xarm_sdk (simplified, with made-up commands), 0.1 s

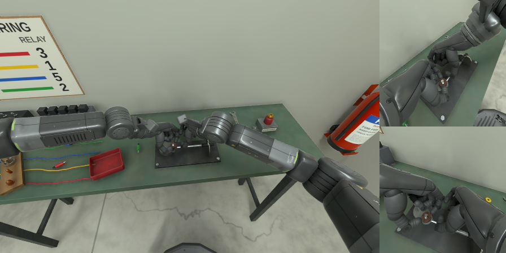R 488 52 908, -8 47 -88, 99 15 -1, 23, tips 17 21 106, 16 73 108, 6 44 74, -10 40 66, -22 39 60. L 447 73 918, -20 -40 -90, -90 43 0, 12, tips 18 -28 107, 17 -66 108, 7 -43 73, -10 -40 64, -21 -40 57. Head 2 45. Camera 85 3 1405, 69 2 -72, 3 -100 0
right.set_servo_cartesian([487.7, 52.3, 907.8, -179.5, -28.5, 98.5])
right.set_gripper_position(201)
right.move_thumb(17.5, 20.6, 106.1)
right.move_index(16.5, 73.0, 107.8)
right.move_middle(6.2, 43.7, 74.0)
right.move_ring(-9.9, 40.3, 66.0)
right.move_little(-21.6, 39.2, 59.9)
left.set_servo_cartesian([446.9, 73.4, 918.5, 179.7, -26.2, -115.7])
left.set_gripper_position(106)
left.move_thumb(17.8, -27.6, 106.7)
left.move_index(17.3, -66.0, 108.3)
left.move_middle(6.5, -43.1, 72.6)
left.move_ring(-9.7, -39.9, 63.6)
left.move_little(-21.4, -39.7, 56.9)
head.move(1.8, 44.6)

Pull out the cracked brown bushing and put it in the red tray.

right.set_servo_cartesian([486.0, 51.8, 895.3, -180.2, -28.0, 98.6])
right.set_gripper_position(214)
right.move_thumb(11.7, 19.6, 107.5)
right.move_index(16.1, 73.0, 107.7)
right.move_middle(6.0, 43.7, 73.3)
right.move_ring(-10.0, 40.3, 66.1)
right.move_little(-21.4, 39.3, 60.0)
left.set_servo_cartesian([448.2, 72.9, 915.8, 179.7, -26.3, -115.6])
left.set_gripper_position(108)
left.move_thumb(17.8, -27.7, 106.7)
left.move_index(17.1, -65.8, 108.3)
left.move_middle(6.6, -43.1, 72.7)
left.move_ring(-9.7, -39.9, 65.6)
left.move_little(-21.4, -39.7, 58.9)
head.move(1.7, 44.6)
